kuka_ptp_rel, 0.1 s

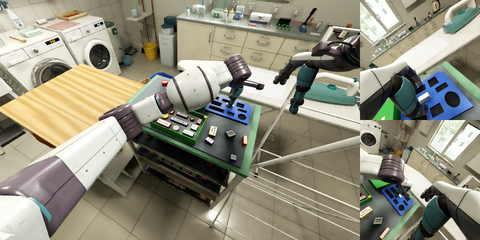R joints 73 61 -30 131 -121 97 -130, 606 -282 277, 0 0 -100, 100 0 0, 119, tips 21 -14 152, 30 130 154, 6 130 155. L joints 82 9 -62 88 30 -82 45, 779 -180 78, 0 0 -100, -95 32 0, 51, tips 22 -22 153, 30 -94 155, 6 -94 154. Torso joints 477. Camera 194 11 575, 64 9 -77, 14 -99 0

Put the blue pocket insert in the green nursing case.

L: PTP_REL {A1 -0.29, A2 -0.01, A3 -0.10, A4 -0.17, A5 -0.26, A6 0.34, A7 -0.01}
L: GRIP(41.9)
L: SET_thumb({thumb_x 0.0, thumb_y -1.0, thumb_z 0.0})
L: SET_index({index_x 0.0, index_y 1.4, index_z 0.0})
L: SET_middle({middle_x 0.0, middle_y 1.0, middle_z 0.0})
